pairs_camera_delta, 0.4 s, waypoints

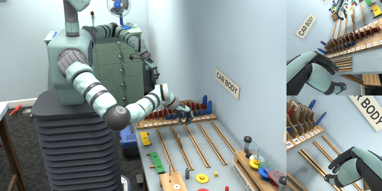R 191 127 1289, 8 90 44, 98 -15 11, 13, tips 13 26 104, 18 52 106, 3 52 105. L 52 -106 1624, 5 90 43, -76 -25 60, 30, tips 12 -18 105, 18 -60 106, 4 -61 105. Base. Camera 751, -5 -90 -43

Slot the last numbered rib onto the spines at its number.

R: position x=-29 y=+36 z=-40 rotation rx=+0.0 ry=+0.0 rz=+0.1 grip=-1 thumb thumb_x=+0 thumb_y=+0 thumb_z=+0 index index_x=+0 index_y=+0 index_z=+0 middle middle_x=+0 middle_y=+0 middle_z=+0 | L: position x=+0 y=+0 z=+0 grip=+1 thumb thumb_x=+0 thumb_y=+0 thumb_z=+0 index index_x=+0 index_y=+0 index_z=+0 middle middle_x=+0 middle_y=+0 middle_z=+0 | base forward=+0 left=+0 turn_left=+0.0
